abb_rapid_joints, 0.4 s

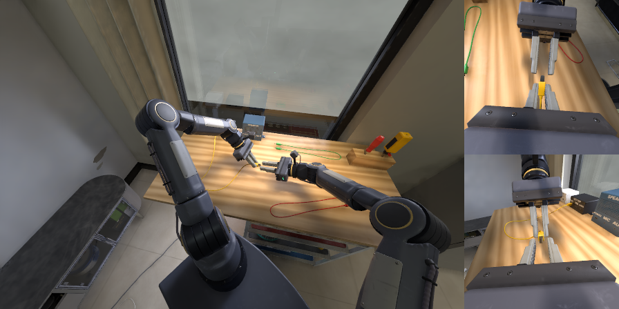R joints -22 76 13 65 52 52 62, 452 287 108, -32 88 -34, 94 34 -1, 24. L joints 71 34 47 100 0 54 -102, 435 330 102, 23 -64 -74, -94 -34 0, 13. Torso joints 470. Base. Camera 27 60 702, 46 48 -75, 73 -69 0
T_ROB_R: MoveAbsJ [-21.9,75.7,12.9,65.2,52.4,52.4,61.7], vmax, fine, tool0;
T_ROB_R: g_MoveTo 23.7;
T_ROB_L: MoveAbsJ [70.9,34.4,47.0,99.6,-0.1,53.6,-102.1], vmax, fine, tool0;
T_ROB_L: g_MoveTo 12.7;
Set_torso [470.1];
Set_base [0.0,0.0,0.0];

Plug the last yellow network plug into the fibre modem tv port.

T_ROB_R: MoveAbsJ [-23.0,77.0,13.2,64.1,52.7,51.5,62.0], vmax, fine, tool0;
T_ROB_R: g_MoveTo 0.0;
T_ROB_L: MoveAbsJ [70.8,34.3,46.9,99.5,-0.2,53.6,-102.1], vmax, fine, tool0;
T_ROB_L: g_MoveTo 0.0;
Set_base [-0.1,0.1,0.0];
